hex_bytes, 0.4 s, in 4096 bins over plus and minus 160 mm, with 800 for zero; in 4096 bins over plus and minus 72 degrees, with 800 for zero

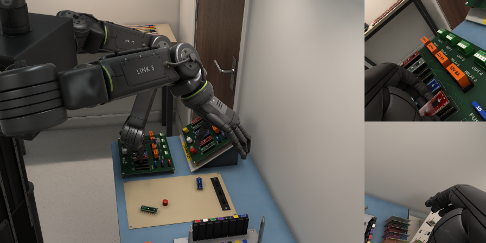R 97 518 727, 0 100 0, 97 0 -24, 81, tips 13 -10 103, 18 89 104, 3 90 105, -11 90 102, -24 88 86. L -124 977 1280, 10 99 4, 17 2 -99, 17, tips 13 -24 104, 20 -55 105, 6 -54 105, -8 -34 50, -18 -34 46. Base. Camera 1020, 2 54 84, 100 -3 0

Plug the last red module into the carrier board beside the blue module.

8008008008008008000008008008008008008008008008008008008008008008007FB80281B800800800F93800800800800800800800800800800800800800800800800800800
